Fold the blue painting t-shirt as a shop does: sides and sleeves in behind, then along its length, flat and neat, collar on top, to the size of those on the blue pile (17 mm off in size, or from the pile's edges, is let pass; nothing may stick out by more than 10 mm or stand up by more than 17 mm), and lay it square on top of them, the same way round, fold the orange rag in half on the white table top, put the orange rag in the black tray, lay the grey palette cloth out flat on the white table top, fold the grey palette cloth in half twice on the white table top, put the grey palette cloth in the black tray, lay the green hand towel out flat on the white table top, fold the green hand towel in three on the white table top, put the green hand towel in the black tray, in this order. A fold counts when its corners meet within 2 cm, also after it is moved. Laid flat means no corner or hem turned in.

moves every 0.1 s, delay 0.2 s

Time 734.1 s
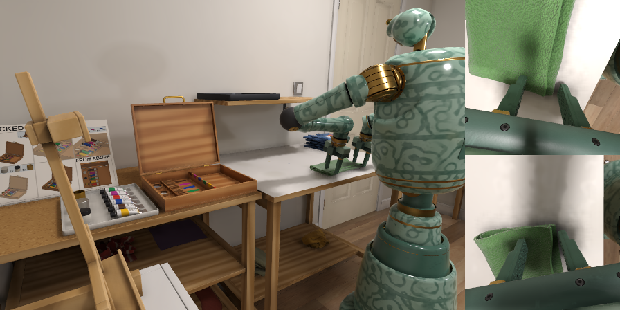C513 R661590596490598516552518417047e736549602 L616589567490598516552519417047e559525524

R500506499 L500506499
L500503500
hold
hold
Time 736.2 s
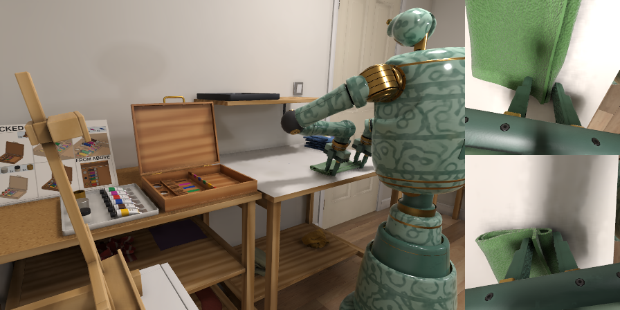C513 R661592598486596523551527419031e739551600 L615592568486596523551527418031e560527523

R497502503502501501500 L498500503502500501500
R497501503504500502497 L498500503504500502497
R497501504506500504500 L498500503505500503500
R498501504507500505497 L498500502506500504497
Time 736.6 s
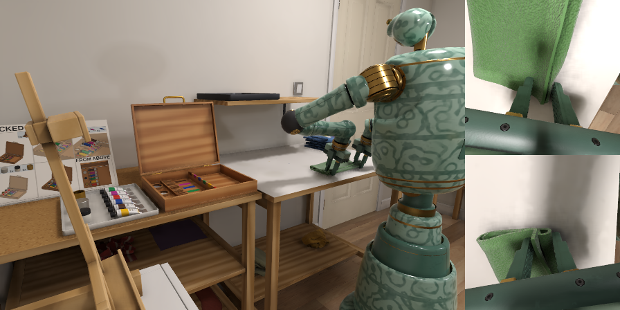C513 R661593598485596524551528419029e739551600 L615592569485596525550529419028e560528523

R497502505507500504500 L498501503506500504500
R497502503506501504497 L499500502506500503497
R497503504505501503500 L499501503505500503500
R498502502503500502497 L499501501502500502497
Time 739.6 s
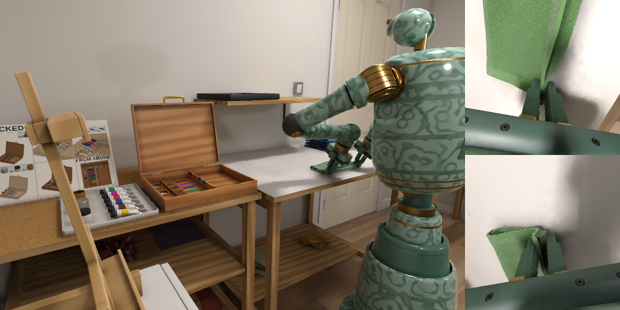C513 R660592599477590536548543423013e742552597 L614591570477590536548543423009e561530522

R499493502 L498495503
R499493502499500500504 L498494503499500500500
R498491504499500500500 L497491504499500500500
R497488505498500499500 L497488506499500499500
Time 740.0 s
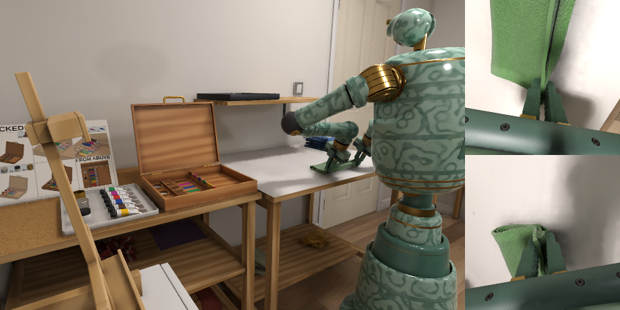C513 R659590600478591535548541423012e741551598 L613589571479591535548541423008e560528523

R496487505498500499504 L496487506499500499500
R496487506499500499500 L496487506499500499500
R497487506499500499500 L496487505498500500500
R497486506499500499500 L496487506498500500500
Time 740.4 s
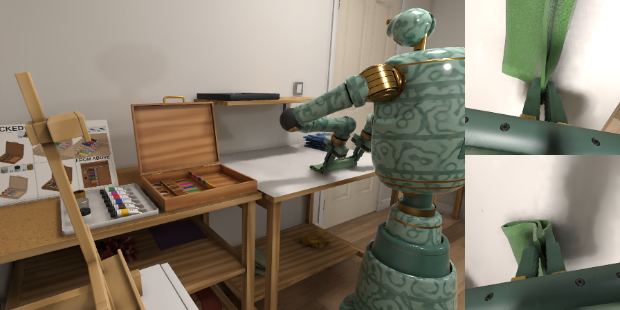C513 R658585602479592533549539422012e738550600 L612584574480592534549539422008e559525524

R496485507498500499500 L496485507499500499500
R495483508 L495483508499500499500
R495483508499500499500 L495483508498500499500
R495483508499500499500 L494483509
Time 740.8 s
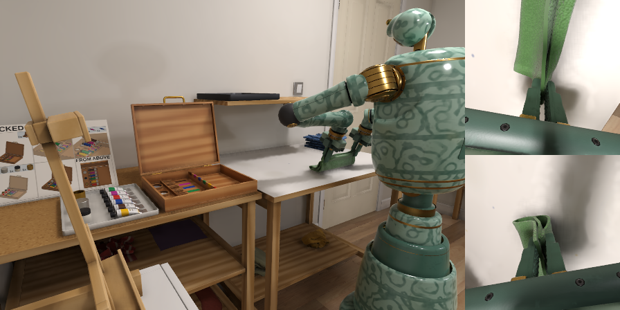C513 R656578606480593531549537421012e735548603 L610578577481593532549537421008e558521525

R495482509498500499500e489492509 L495483509499500499500
R494481509 L494481509499500499500
R495480507 L495480507
R496478507 L496478507
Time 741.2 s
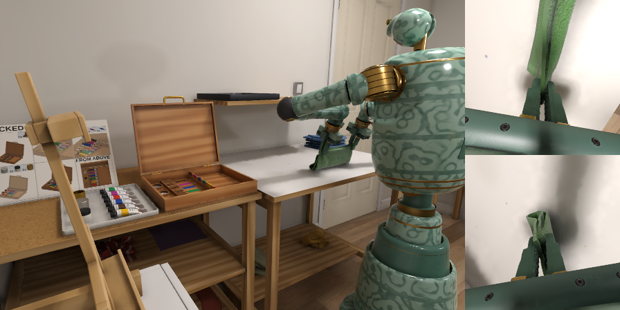C513 R654571609481594529550535421012e731545608 L608571580482594530549535420008e556515527

R497477506 L496477506
R496476506 L496476506
R496476506 L496477506
R497478506e495473517 L496479506
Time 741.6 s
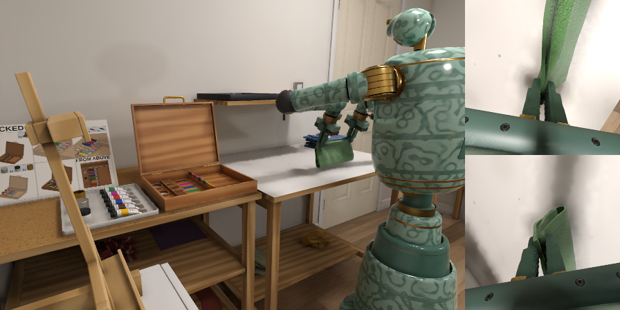C513 R652562612481594529550535421012e727538613 L606561583482594530549535420008e555508528

R498486504 L498486504
hold
hold
hold
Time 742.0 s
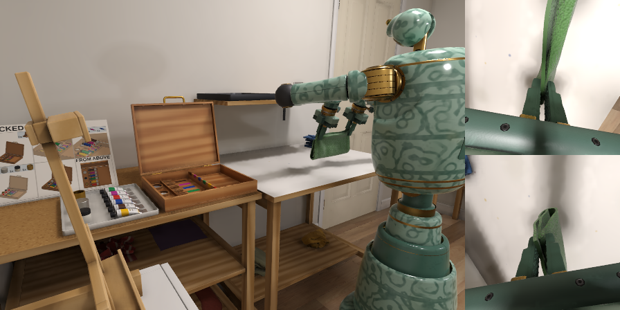C513 R651554614482594529550535421012e725529620 L604554586482594530549534420008e554502529

hold
hold
hold
hold
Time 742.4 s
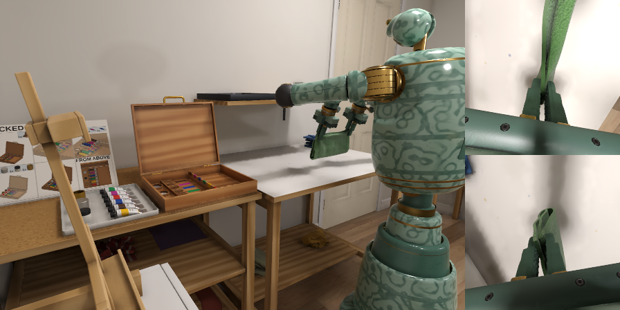C513 R650554614482594529550535421012e725529620 L604554586482594530549535420008e554502529

hold
hold
hold
hold
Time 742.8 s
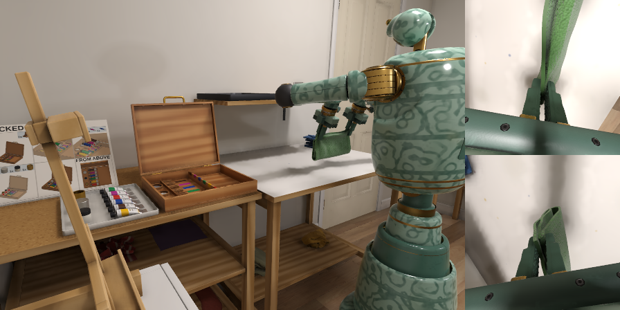C513 R650554614481594529550535421012e725529620 L604554586482594530549535420008e554502529

hold
hold
hold
hold
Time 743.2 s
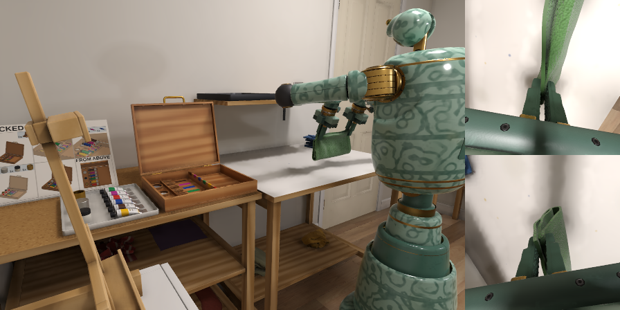C513 R650554614481594529550535421012e725529620 L604554586482594530549535420008e554502529

hold
hold
hold
hold
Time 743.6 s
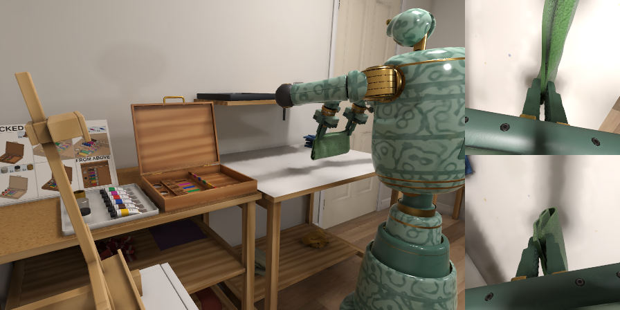C513 R650554614481594529550535421012e725529620 L604554586482594530549535420008e554502529

hold
R500497500e501490503 L500497499
R500492500e503476506 L500492499e501488500
R501486499e505467506 L500486499e502479499
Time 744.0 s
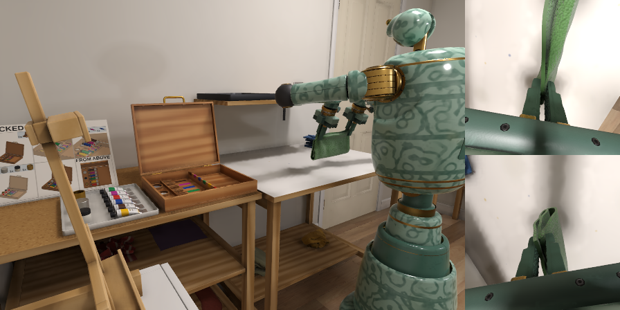C513 R650554614482594529550535421012e725529620 L604554586482594530549534420008e554502529

R501481499e505464504 L501481500e503473498
R501476499e504461503 L501477500e503469498
R501474500e503461502 L500474499e503469497
R500475500e503464501 L500475499e503471497
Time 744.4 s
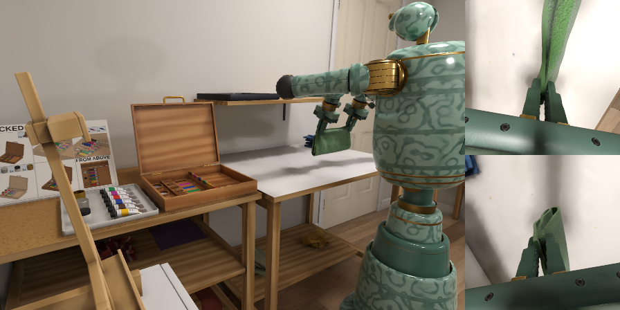C513 R650548614482594530550535421012e726516622 L604548586482594530549535420008e555494528

R500478499e502469499 L500478499e503474497
R500480499e502472498 L500480499e503476497
R500479500e502472498 L500478500e503475497
R500479500e502474498 L500480500e503477497
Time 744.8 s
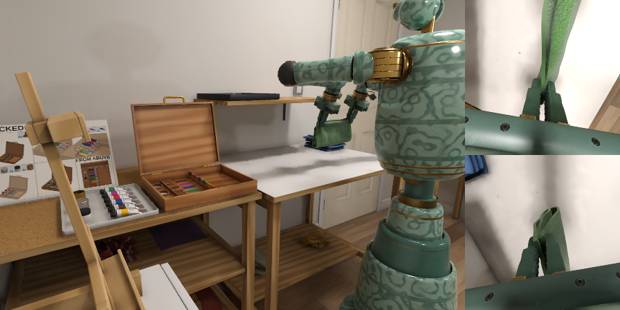C513 R651538614482594529550534421012e727501622 L605537585482594529549534420008e556482527

R501481500e502475498 L500481500e503478498
R501481499e502476498 L500482499e503479498
R500480500e502475498 L500480499e502478498
R500480500e501475498 L500480500e503478498
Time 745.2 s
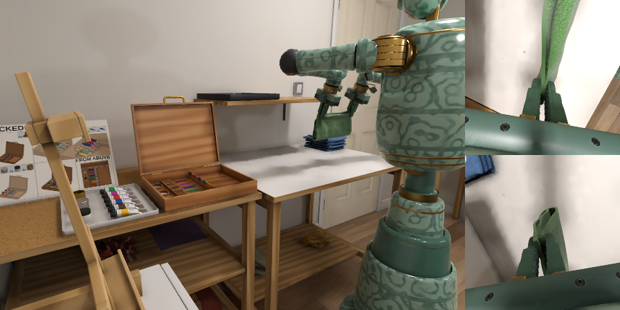C513 R651529614482594529550535421012e728490622 L604529585482594529549535420008e557472526

R500480500e501475498 L500479500e503477498
R501480499e501475498 L500480499e502477498
R501479499e501474498 L500480499e502477498
R500479500e501474498 L500479499e502477499
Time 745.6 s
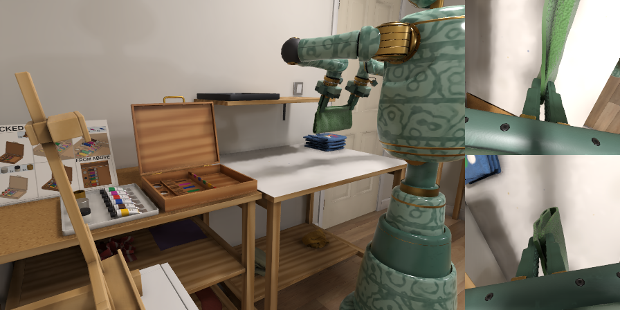C513 R650521614482594529550535421012e729479621 L604520586482594530549535420008e558462525

R500479500e501474499 L500479500e502477499
R500482500e501477499 L500482500e502479499
R500481500e501476499 L500482500e502479499
R500481499e501475499 L500481499e502478499
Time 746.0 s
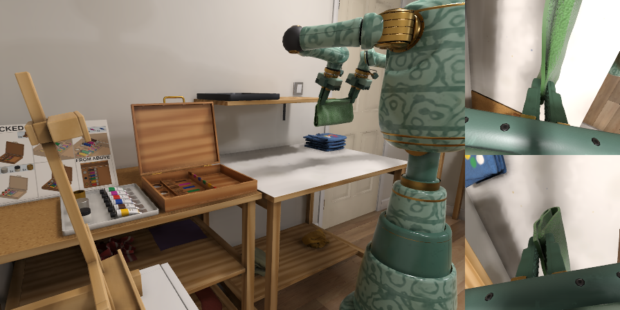C513 R650512614482594529550535421012e729468620 L604512586482594529549534420008e559452524

R501484499e501476499 L500484499e502480500
R501489500e501481499 L500489499e502484500
R500495500e501488500 L500495500
hold
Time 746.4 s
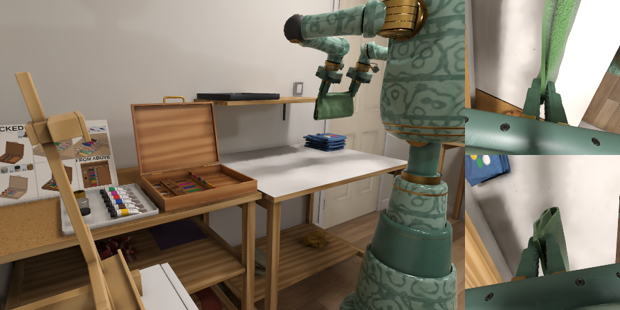C513 R651505614482594529550534421012e730457620 L604505585482594529549534420008e560443523

hold
hold
hold
hold
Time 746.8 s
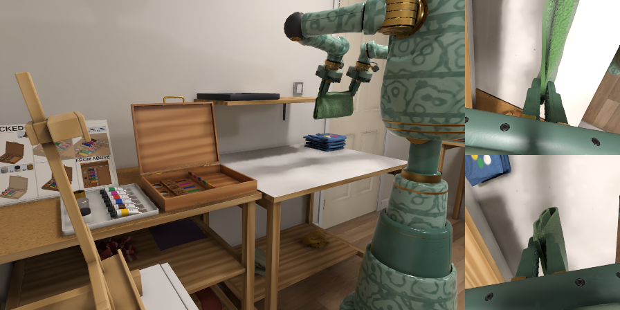C513 R650505614482594529550534421012e730455620 L604504586482594530549534420008e560441523

hold
B500501500
B502507501
B504517502
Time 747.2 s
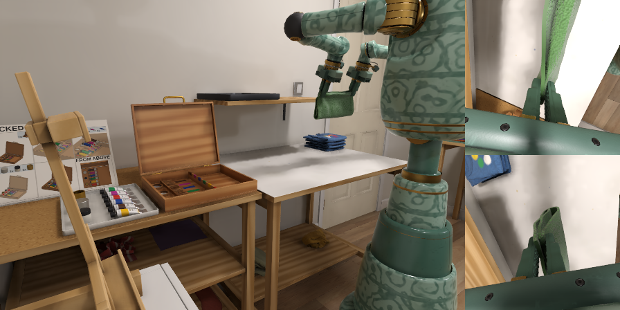C513 R650504614482594529550535421012e730455620 L604504586482594530549534420008e560441523

B507529504
B509540506
R496499498500501499500 B511549507
B512555507
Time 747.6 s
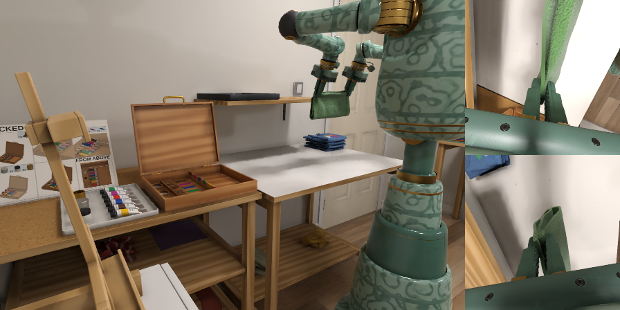C513 R642504611481594529551535421012e723455618 L596504582482594529550535421008e553441520

B513559508
B514560508
B513558508
B512554508
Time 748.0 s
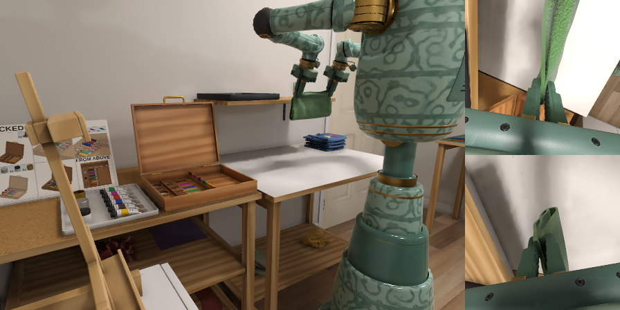C513 R615504602481594529552534422012e697454611 L570504572481594529552535422008e530441510

B511548507
B509540506
B507529504
L503499500499499501500 B504518502
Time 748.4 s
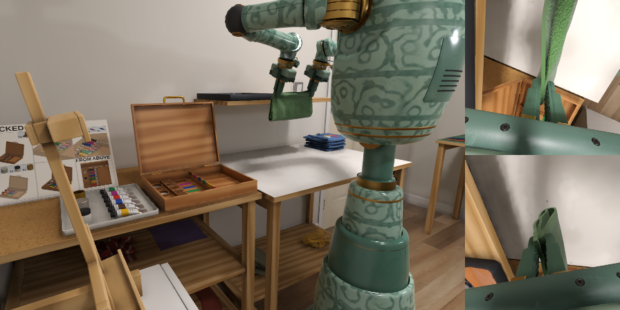C513 R591504593481594528554534423012e672454604 L546504562481594529554534423008e508441498

hold
hold
hold
hold
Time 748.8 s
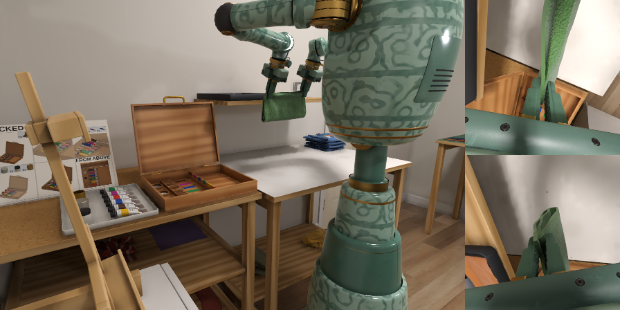C513 R584504590481594528554534423012e663454600 L540504559480594528554534423008e500441495

hold
hold
hold
hold
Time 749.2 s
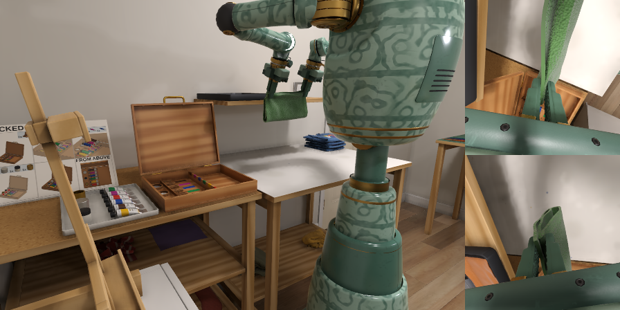C513 R585504590481594528554534423012e664454601 L540504559480594528554534423008e500441495

hold
hold
hold
hold
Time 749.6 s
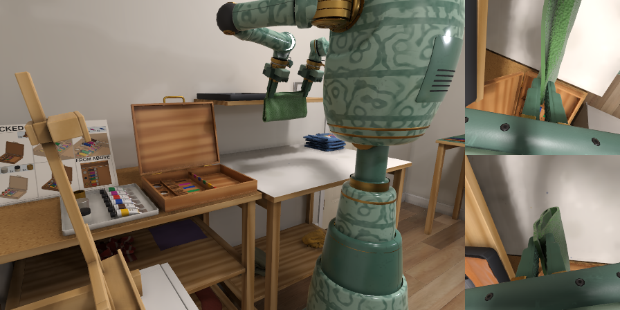C513 R585504591480594528554534423012e663454601 L541504559480594528554534423008e500441495

hold
R496491498501500501500 L495491499501500501500
R491482497502500501500 L490482498502500501500
R488477496503501501500 L488478497503500501500
